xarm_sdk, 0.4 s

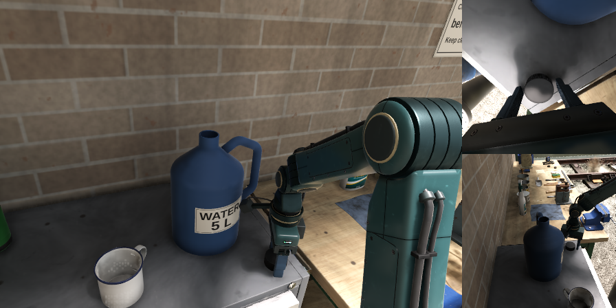R 347 -94 15, 0 0 -100, 91 -42 0, 66. Camera -43 244 548, 78 -40 -47, -42 -91 7
arm.set_servo_cartesian([346.8, -93.7, 14.9, -180.0, -0.1, 64.9])
arm.set_gripper_position(513)

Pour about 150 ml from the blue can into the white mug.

arm.set_servo_cartesian([351.5, -93.7, 47.2, -181.9, -3.0, 62.6])
